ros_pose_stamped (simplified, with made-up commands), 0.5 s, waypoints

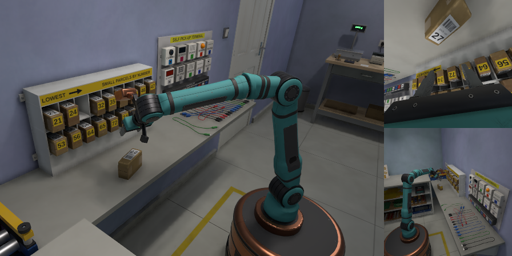R 804 282 185, 53 -44 -73, 63 78 -1, 64. Base. Camera 386 1201 728, 15 -88 -46, -97 -21 9
pose: {position: {x: 0.8036, y: 0.2815, z: 0.1850}, orientation: {x: 0.310, y: 0.877, z: -0.126, w: 0.345}}
gripper: {position: 0.0642}
base: {forward: 0.0000, left: 0.0000, turn_left: 0.000}

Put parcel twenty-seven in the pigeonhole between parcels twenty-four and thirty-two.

pose: {position: {x: 0.8067, y: 0.2813, z: 0.1827}, orientation: {x: 0.024, y: 0.935, z: -0.007, w: 0.353}}
base: {forward: -0.0001, left: -0.0001, turn_left: 0.000}
